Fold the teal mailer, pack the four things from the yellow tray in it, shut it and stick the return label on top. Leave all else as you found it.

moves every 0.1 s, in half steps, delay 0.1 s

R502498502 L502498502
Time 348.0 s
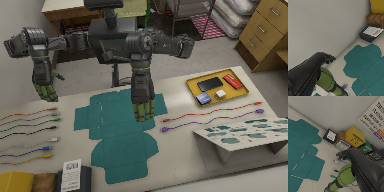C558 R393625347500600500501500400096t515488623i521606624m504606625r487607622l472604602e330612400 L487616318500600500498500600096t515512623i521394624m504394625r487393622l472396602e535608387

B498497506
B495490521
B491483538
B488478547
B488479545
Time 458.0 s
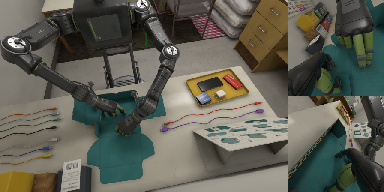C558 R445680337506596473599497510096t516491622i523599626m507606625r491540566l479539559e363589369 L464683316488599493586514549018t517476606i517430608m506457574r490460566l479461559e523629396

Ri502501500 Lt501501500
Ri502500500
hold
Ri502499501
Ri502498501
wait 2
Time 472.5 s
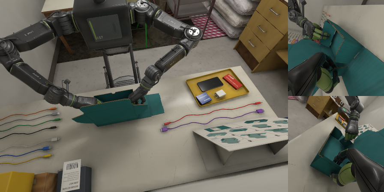C558 R422672341513599492598488513025t515528623i524568625m506569625r490541563l479540557e336598378 L479674342509585447599501517000t517458604i519443609m506455563r490457556l478458551e553620420

R492504500t501507499i499493499m500494499
R491506502501500504500l500500499
R493504502500500506500
R496504501497500510500i500492498m500494498
R498502501497500512500
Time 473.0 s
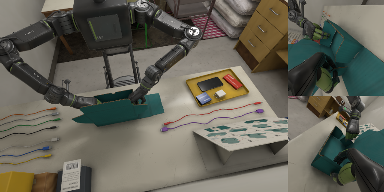C558 R422672341509599491599492513023t515530623i523568625m506568625r490541562l478540556e338596378 L480674342509585447599501517000t517458604i519443609m506455563r490457556l478458551e553620420

R496502501497500510500
R495502503t500506498m499494498
Rt500508498i499492498m499493498
Rt501509497r500501499
Rt501510497i499491498
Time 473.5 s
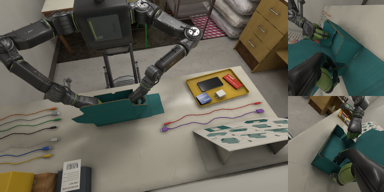C558 R422672341505599490599496514022t515530623i524567625m506567625r490541562l478540556e339593377 L479674342508585447599501517000t517458604i519443609m506455563r490457556l478458551e553620420

Rt501511497m500492498l500500499
Rt501512496i498490497m500492497r500500499
R496504501501500496500t501513496m500491497 L499502502
R496506501503500490500t501514495i498489497 L499504504
R496508501503500490500t502515495 L498506506
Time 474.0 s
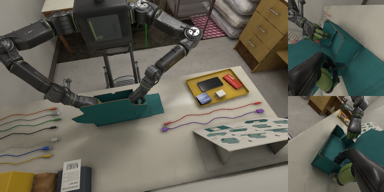C558 R422672341509599491599492514021t515531623i523566625m506567625r490541560l478540555e338596378 L479675343509584447599501517000t517458604i519443609m506455563r490457556l478458551e553620421

R496510501502500492500t502517494i499488497m500489496r500500499l501501499 L496506505
R498514501t502518494i499487497 L497506503i505520485
R498518501t502519494m499488496r500500499
R497520503501500504500t503521493i498487496 L499504502
R497524503500500506500
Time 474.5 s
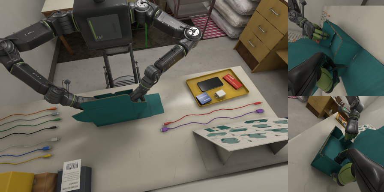C558 R422673341512599490599490514019t515531623i523564625m506565624r490542559l479541554e337598378 L479675343509584447598501517000t517458604i518443609m506455563r490457556l478458551e553621420

R498526501500500506500t503523492i498486496m500488496r500500499l500500499
R498528501
Rt503525491i499486496m500488495
R497526503503500503500t503526490i498486495m499488495
hold
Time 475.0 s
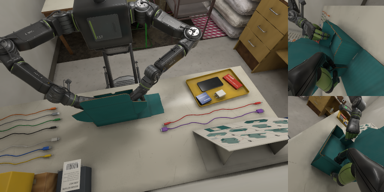C558 R422673341509599490599492514018t515531623i524563625m506564624r490542558l478541553e338596378 L479675343509584447598501517000t517458604i518443609m506455563r490457556l478458551e553621420

Rt504528489i498485495m499487495r500500499l500500499
Rt504529488m500487494
hold
Rt504531487i498484494m499486494
R497526503
Rt504532485i497483493m499485493r500501499l501501499
R498528501t503526490i498487495m500488495
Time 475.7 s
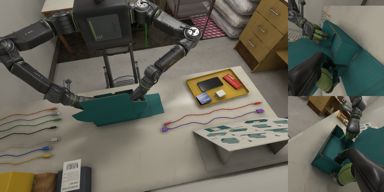C558 R422673341509599490599492514017t515531623i524563625m506564624r490542557l478541552e338596377 L479675343509584447598501517000t517458604i518443609m506455563r490457556l478458551e553621421

R498532501t503519494i498490497m500491497l500501499
Rt502514496i499493498m500494498
R498534501t502511498i499494499m500496499 Lt505482486
Rt501509498i500496499m500497499
R495534503t501508498m500498500 L500502500
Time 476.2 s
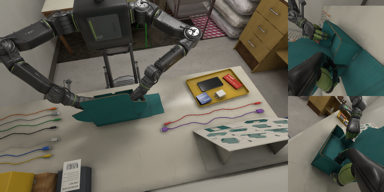C558 R423673341509599489599492514019t515529623i523562624m506563623r490544555l478542551e338597377 L479675343509584447598501517000t517458604i518443609m506455563r490457556l478458551e553621421

R495534503t501507498i500498499m500499500
R493534502t501507499i499498500m500500501
R493536502t501506499
Ri499498500
hold
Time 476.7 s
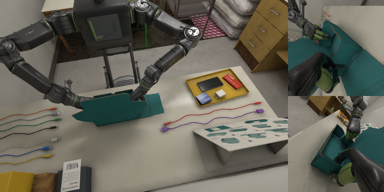C558 R423674341509599488599493514022t515527624i523563625m507564624r490543553l478542551e339597377 L479675343509584447598501517000t517458604i518443609m506455563r490457556l478458551e553621421

Rt500506499i500498500
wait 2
Rt501511498i500496499m499498499r500499504l501499502
R491526504t502524492i499490496m499492496r500499505
R491522504t504537484i498483493m499485493
R491520504t504538483i497482493m499485493r500500503
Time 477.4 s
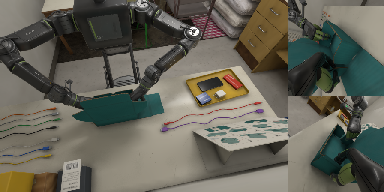C558 R423674341508599488599493514017t515529624i524561624m506561623r490543554l478541552e339596377 L479675343509584447599501517000t517458604i518443609m506455563r490457556l478458551e553621421

R493518504t505538482i497483493m499485493l500500499
R493516504t505538482i497483494
Rm500486494l500501499
Rr500500501
Ri498484493
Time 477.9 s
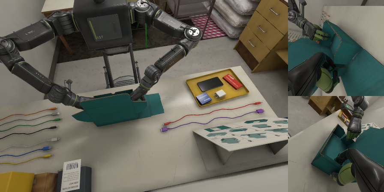C558 R423674341508599488599494515014t515530624i523558624m506559623r490544554l478542551e339596377 L479675343509584447599501517000t517458604i518443609m506455563r490457556l478458551e553621421

hold
Lt505482485i505519486
Rt504535484i497487494m500489494
R493522504t503528489i498491496m500493496l500500499
R493528502t503520493i499494497m500496498
R493532502t502516495i500496498m500498499
R493534502506502500500t501513497i499498499m500499500l501500500
R493536502t501511498i499499500m500500501
R491538502t501510498m500501501
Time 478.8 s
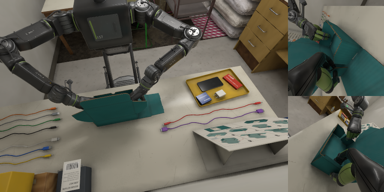C558 R423674341508599487599494514016t515528624i523559624m506559623r490543554l478542550e339596377 L479675343509584447599501517000t517458604i518443609m506455563r490457556l478458551e553621420

R491538504t501509498i500499500
R491538504t500509498i500499500m500501500
Rt500508498i501500500r499500503
R491538504m500501500l501499501
Rt500508499r500500504
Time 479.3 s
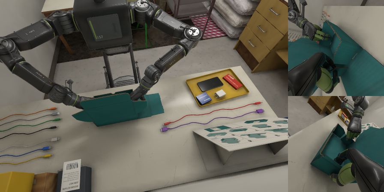C558 R423674341508599487599494514019t515527624i523560624m506561624r490543553l478542550e339596377 L479675343509584447599501517000t517458604i518443609m506455563r490457556l478458551e553621420

Rt500507499r500499504l501499502
Ri499500500r500499505
hold
hold
Rt501509498i500499500l501500501
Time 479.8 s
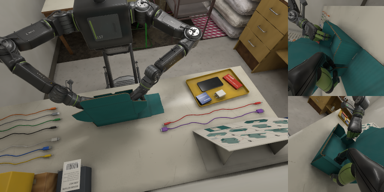C558 R423675341508599487599494514020t515526624i523560624m506561624r490543553l478541552e339596377 L479675343509584447599501517000t517458604i518443609m506455563r490457556l478458551e553621420

R491528504t502521494i499493498m500494498r500499506l501500502
R489524503t504534487i498486495m499488495l501500501
R491520504t505541481i498483493m499485493r500500504
R491518504r500500502l500501498
R493518504t506541480i498488495m500490495
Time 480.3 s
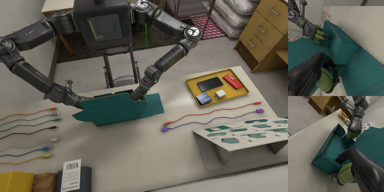C558 R423674341507599487599495515008t514529624i523552622m505553621r490543555l479541553e339595377 L479675343509584447599501517000t517458604i518443609m506455563r490457556l478458551e553621421

R493516504
hold
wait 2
R493518504t505536483i499493496m499495497l500500499
R495524503t504531488i499496498m499497499
R495528503t504528490i499497499m499499500
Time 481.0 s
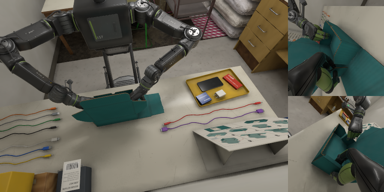C558 R423674341507599487599495515007t514529624i522550622m507551621r490544555l478542551e339595377 L479675343509584447599501517000t517458604i518443609m506455563r490457556l478458551e553621421

R493532502t503526491i499498499m499500500r500500501
R493536502t503525492i500499500
R493536502t503524492m500501500
R493538502t503523492
Rt502522493i500499499
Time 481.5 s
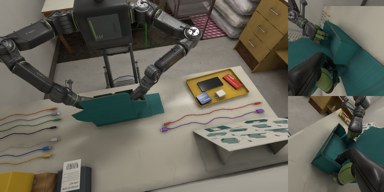C558 R423675341507599487599495515009t515528624i522552623m506553621r490544554l478542551e340596377 L479675343509584447599501517000t517458604i518443609m506455563r490457556l478458551e553621420

hold
hold
R493538502t502522494i500499500
Rt502521494
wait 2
R493538502508502500500t502520494i499500500m500501501
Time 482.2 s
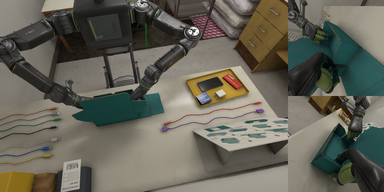C558 R423675341507599487599495515010t515528624i523553623m506553621r490544554l478542550e340596377 L479675344509584447599501517000t517458604i518443609m506455563r490457556l478458551e553621420

R495538503508502508500t502519495
R495538503508502515500t502518495i500501500m500502501
R497538503507502512500t502516496
R497536503509502507500
R495536505
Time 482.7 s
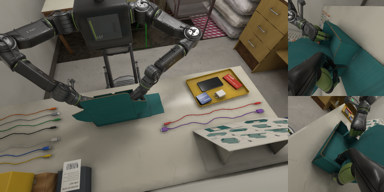C558 R423675340497599485599505513011t515529624i523554623m506556623r490543552l478542550e345590375 L479675344509584447599501517000t517458604i518443609m506455563r490457556l478458551e553621420

R493536504509500498500
R493538504508500494500t501515496
R491538504510500488500
R489538503513502485500
R489538503513502483500
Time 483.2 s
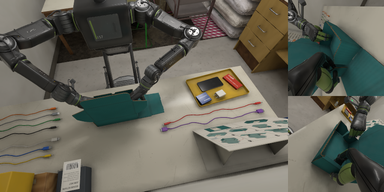C558 R423675340502599486599500514013t515528625i523555623m506556623r490543552l478542550e342594376 L479675344509584447599501517000t517458604i518443609m506455563r490457556l478458551e553621421

hold
Ri500499500
hold
hold
R489540503510502493500t502522494i499496499m500498499l501500501
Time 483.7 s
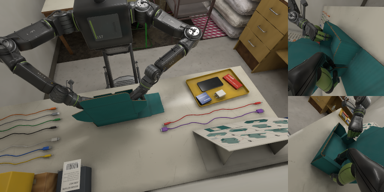C558 R423675340506599486599496514015t515526625i523555624m506556623r490543553l478542551e340596376 L479675344509584447599501517000t517458604i518443609m506455563r490457556l478458551e553621421

R487542502512502480500t503530490i499492497m500494497
R485542502513502475500t503531489
R485544502514502479500i499494497
R485544502l500500499
R487546501512502495500
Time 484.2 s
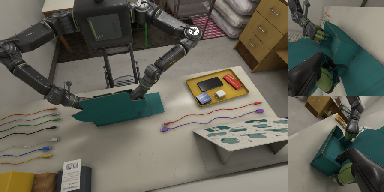C558 R423674341518597487597484515012t514525625i523552623m506553621r490544556l478542552e335602379 L479675344508584447599501517000t517458604i518443609m506455563r490457556l478458551e553621421

R489546501512502503500
R491544502511504513500
R491542502510504515500
hold
hold
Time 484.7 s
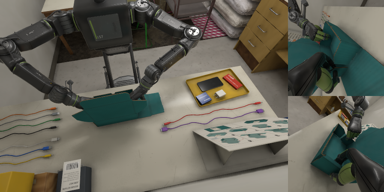C558 R423675340507599486599495515011t515527625i522553623m506553621r490544554l478542550e339596377 L479675344509584447599501517000t517458604i518443609m506455563r490457556l478458551e553621420

hold
R489536503t505538484i498491496m499493497
R488528505511502499500t506543480i498488495m499491496
R488522505t506543479
R488518505i498488494m499490495
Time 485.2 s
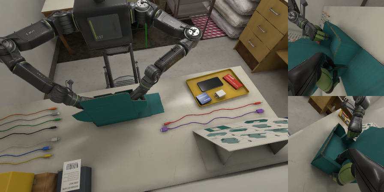C558 R423675341507599487599495515010t514528625i522553623m506553621r490544555l478542550e339596377 L479675344508584447599501517000t517458604i518443609m506455563r490457556l478458551e553621421

R488516505
R490514506
hold
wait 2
R493520502
R493526502 Lt504481484i504519487
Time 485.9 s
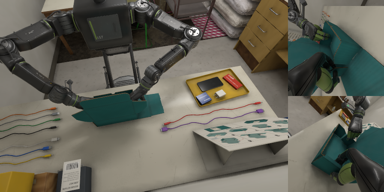C558 R423675341507599488599495515009t514529624i521553623m505553621r490544555l478542551e339596377 L479675343508585447599501517000t517458604i518443609m506455563r490457556l478458551e553621421

R493532502
R493534502
R491536502
hold
R491538502
hold
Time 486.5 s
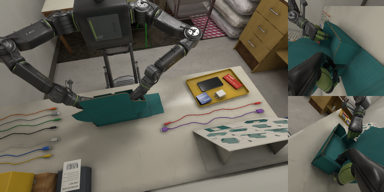C558 R423675341507599487599495515009t514528624i521552622m505553621r490544554l478542550e339596377 L479675343509584447599501517000t517457604i519443609m506455563r490457556l478458551e553621420

hold
R493528504
R493518504
R493514504
R493510504
R493508504
R495508505506504500500
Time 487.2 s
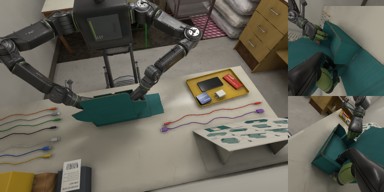C558 R423675341506599488599495515009t514529624i521552622m505553621r490544555l478542551e339596377 L479675343508584447599501517000t518457604i519443609m506455563r490457556l478458551e553621421

R495508505506504502500
R496508505505502504500
R496508505505502505500
R496508505504502507500
R498508506505502505500
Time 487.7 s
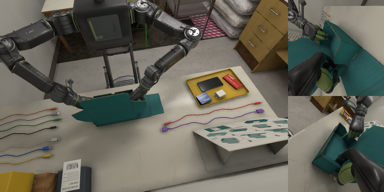C558 R422675341501599487599501514008t514530624i521552622m505553621r490544554l478542550e342592376 L479675343508584447599501517000t518457604i519443609m506455563r490457556l478458551e553621421

hold
R496506505
hold
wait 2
R496504505
R495502505
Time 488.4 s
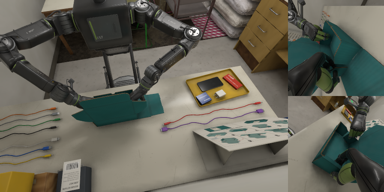C558 R422675341499599487599503514007t514531624i521552622m505553621r490544554l478542550e343592376 L479675343508584447599501517000t518457604i519443609m506455563r490457556l478458551e553621421

R495500505
Rt506539481i499488494
R495500503t506538481
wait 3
Rt505536482i500489495
R495506503t505534484i500490496m501493496
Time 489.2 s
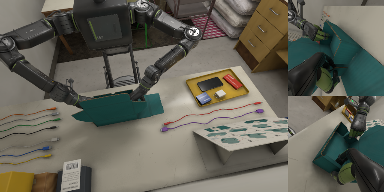C558 R422674341499599487599503515005t514532624i521552622m505552621r490544555l478542551e343591376 L479675343508584447599501517000t518457604i519443609m506455563r490457556l478458551e553621421

R495512503t505532485i500491496
R495516503t504532486i499492496m500494497
R495522503t504531486i499493496m499495497
R493526502t504531487
R493530502i499495497m500496498
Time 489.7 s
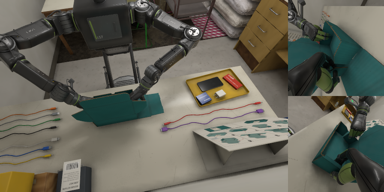C558 R422675340499599486599503514005t515531624i523551622m505551620r490544554l478542550e343592376 L479675343508584447599501517000t518457604i519443609m506455563r490457556l478458551e553621421

Ri499495498
Rt504531487m500497499
R493530502
hold
Rt503528489i499497498m500498499
R493532502t502522493i499499500m500501501
R493534502t502518494i500501500m500503501
R491536502t502515495i500502501m500504502
R491536502t501513496i501503501
R491538502t501512497i500503502m500503502
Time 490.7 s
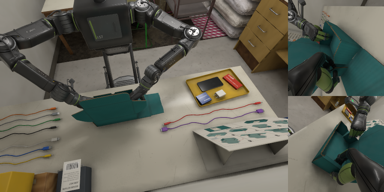C558 R422675340499599485599503514009t515530624i522552623m506555622r490543553l478542550e343592375 L479675344509584447599501517000t518457604i519443609m506455563r490457556l478458551e553621421

Rt501511497i500503501
Rt501511498i500502501m500502501
R499502498500500500500t501511498 L499500496500500500500
hold
Rt501511498i500498500m500499500 L501500498
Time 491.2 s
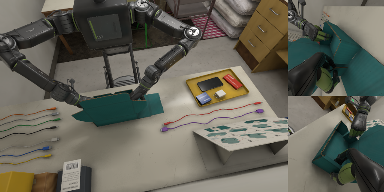C558 R422675340498599483599505515011t515531624i523556624m506558624r490544555l478542551e344590375 L479675343508584447599501517000t518457604i519443609m506455563r490457556l478458551e553621421

Rm500498500
hold
R498506501
Rt500509497
Rt501512496i500498499m500499499r500499502l501500501
R496504501503502497500t502524491i499492497m500493497r500499503l501499502
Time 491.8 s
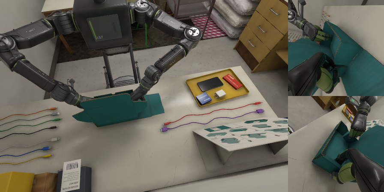C558 R423675340499599484599504515010t515531625i523555625m506556624r490544555l478542551e343591375 L479675343508584447599501517000t518457604i519443609m506455563r490457556l478458551e553621421

R496504501504502495500t504537483i497485493m499487493
R494504500504500493500t505540479i497484492m499486492r499499502
R494504500506500493500t506542478i497484492m499486492r499499501l500501499
R492504500506502493500i498487494m500490494
R492502500505504491500m499490495r500499500
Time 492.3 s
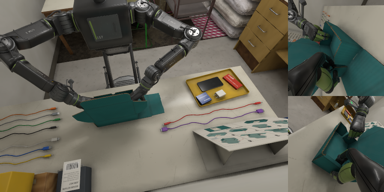C558 R422674340502599484599501516004t515533624i522551623m506551622r490544556l478541552e341593376 L479675343508584447599501517000t518457604i519443609m506455563r490457556l478458551e553621421

R492502500505504491500t506542477
R492502500507502491500
R492502500
hold
hold
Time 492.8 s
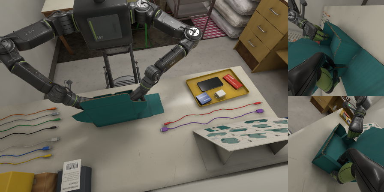C558 R422674340505599486599497516004t515532624i518550623m503551623r489544556l478542551e339595377 L479675343508584447599501517000t518457604i519443609m506455563r490457556l478458551e553621421

hold
R494508498t505543477
R494514498
R494520498
R495524496t504542478
R495530496t506542478i502487493m502489493
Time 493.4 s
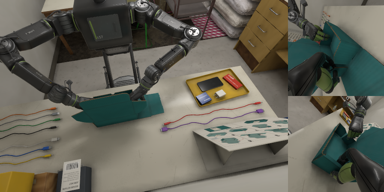C558 R422674340506599485599497516004t515532625i518550623m503551622r489544556l478542551e339595377 L479675343508584446599501517000t518457604i519443609m506455563r490457556l478458551e553621420

R495532496
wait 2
R492534498
R492538498
hold
R492540498
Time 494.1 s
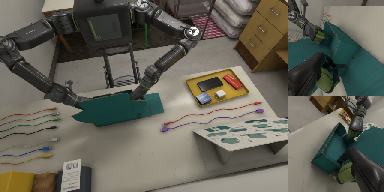C558 R422674339506598483599497515004t515531625i518548622m507550622r490544555l478542551e340595377 L479675343508584446599501517000t518457604i519443609m506455563r490457556l478458551e553621420

hold
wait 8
Rt504537483i502492496m498493496
Rt503533487i503494498m498495498
Rt503529489i502496498m498497498
R492542498t502526491i500497499m499498499
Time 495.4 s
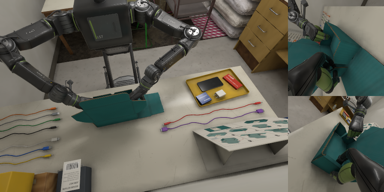C558 R422675339506598483599497516004t516531625i522549623m506550622r490544555l478542551e340595377 L479675343508584446599501517000t518457604i519443609m506455563r490457556l478458551e553621420

Rt502525491i500498499m500499499
Rt501523492
Rt501522493i500499500m500499500
hold
Rt501521493m500499500
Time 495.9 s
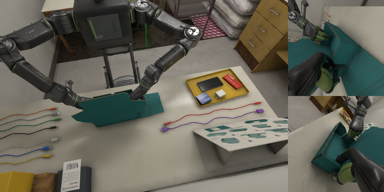C558 R422675339506598483599497516005t515530625i522550623m506551622r490544555l478542551e340595377 L479675344508584446599501517000t518457604i519443609m506455563r490457556l478458551e553621420

Rt501521494m501500500
hold
Lt505481484i504519488
Rm499500500
hold
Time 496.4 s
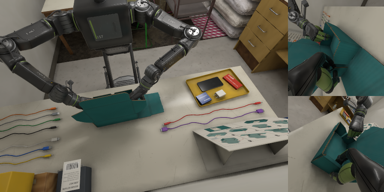C558 R423675339506598483599497516006t515529625i522549623m506551622r490544555l478542551e340596377 L479675344508584446599501517000t517457604i518443609m506455563r490457556l478458551e553621421

hold
R492524500t501516496i500500499r500500501
R492512500t500505499i500500499
R494510500t500498500i500501500m500501500
Rt500496500i500503501m501503500
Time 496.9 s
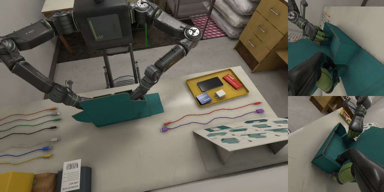C558 R422675339506599485599497516008t515528625i522550623m505552622r490544555l478542551e340595377 L479675343508584447599501517000t517457604i518443609m506455563r490457556l478458551e553621421

Rt501495500i500505501m501505500
Rt501493499i501514502m501513502r500499502l501498502
Rt500496499i501514501m500513502r500498505l500499503
R492508500t500501499i501511501m500510502r500497508l501498506
R488494499506502500500i501506501m500505501r500497513l501499503
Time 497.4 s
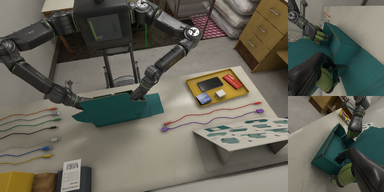C558 R422674339507599485599495515029t515522624i523566625m506566624r490543556l478540554e339596377 L479675343508584447599501517000t517457604i518443609m506455563r490457556l478458551e553621421

R487474496508500502500r500498511l501498503
R483444493510498507500r500499509l501499503
R485422496512496508500r500500504
R492444500r500500499
R497480503r500500498l500501501 Lt505482485i504517489
